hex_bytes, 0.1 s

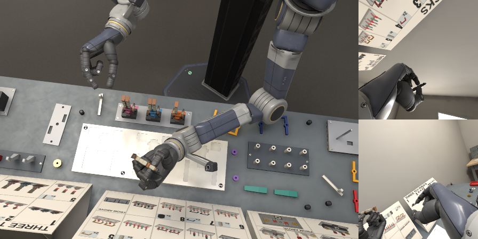R -168 677 349, 15 31 -94, -91 -33 -26, 10, tips 15 29 125, 15 64 125, 6 44 74, -10 40 66, -22 39 60. L -46 645 140, -18 -98 -7, 55 -16 82, 0, tips 18 -35 107, 19 -54 108, 7 -45 63, -10 -43 56, -22 -42 51. Base. Camera 1006, 2 93 36, 100 -2 0

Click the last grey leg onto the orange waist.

8397CC87E841769774E5F8008008008008008008008008008008008008008008008097E87F28628C17BBFF8800800800800800800800800800800800800800800800800800800
